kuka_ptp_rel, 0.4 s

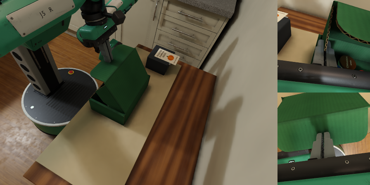R joints 109 36 -86 114 95 -95 78, 530 -115 219, 27 0 -96, -1 -100 0, 3. L joints 106 9 -116 123 -155 103 127, 568 -7 128, 97 6 -24, 7 -100 5, 2. Torso joints 452. Base. Camera 759 -458 578, -17 58 -80, 89 43 13

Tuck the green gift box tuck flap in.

R: PTP_REL {A1 -1.35, A2 0.55, A3 -1.42, A4 2.90, A5 -5.80, A6 2.14, A7 2.06}
R: GRIP(6.7)
L: PTP_REL {A1 0.03, A2 0.09, A3 -0.02, A4 0.05, A5 -0.03, A6 -0.16, A7 -0.12}
L: GRIP(0.0)
